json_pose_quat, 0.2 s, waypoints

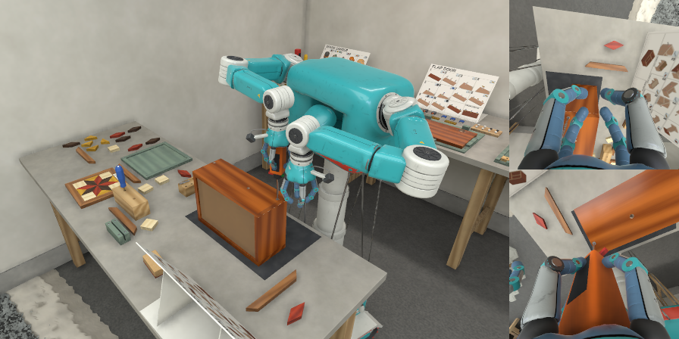R 350 87 381, -1 -1 -100, -85 -53 2, 35, tips 0 -23 122, 24 0 122, 0 25 123, -24 0 122. L 384 242 350, 1 0 -100, 46 89 0, 30, tips 0 22 123, 21 0 123, 0 -21 123, -21 0 123. Base. Camera 922 893 967, -44 -73 -52, -85 53 -2
{"right": {"position": [0.350, 0.087, 0.381], "rotation": [0.006, 0.874, -0.485, -0.005], "gripper": 0.035, "thumb": [0.000, -0.023, 0.122], "index": [0.024, 0.000, 0.122], "middle": [0.000, 0.025, 0.123], "ring": [-0.024, 0.000, 0.122]}, "left": {"position": [0.384, 0.242, 0.350], "rotation": [0.004, 0.235, 0.972, 0.002], "gripper": 0.030, "thumb": [0.000, 0.022, 0.123], "index": [0.021, 0.000, 0.123], "middle": [0.000, -0.021, 0.123], "ring": [-0.021, 0.000, 0.123]}, "base": [0.000, 0.000, 0.000]}

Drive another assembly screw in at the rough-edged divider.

{"right": {"position": [0.349, 0.077, 0.401], "rotation": [0.005, 0.871, -0.491, -0.001], "gripper": 0.020, "thumb": [0.000, 0.009, 0.098], "index": [-0.020, -0.001, 0.084], "middle": [0.000, -0.021, 0.084], "ring": [0.021, -0.001, 0.083]}, "left": {"position": [0.384, 0.242, 0.349], "rotation": [0.003, 0.235, 0.972, 0.003], "ring": [-0.022, 0.000, 0.123]}, "base": [0.000, 0.000, 0.001]}
